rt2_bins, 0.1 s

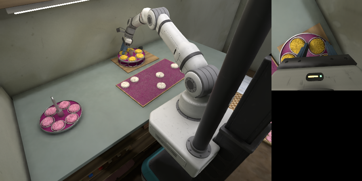R 807 -79 880, 18 39 -90, 92 -39 1, 60. Base. Camera -183 499 1469, 61 -42 -67, -60 -80 -4

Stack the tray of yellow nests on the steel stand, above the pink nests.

0 124 126 137 130 127 126 122 128 128 128
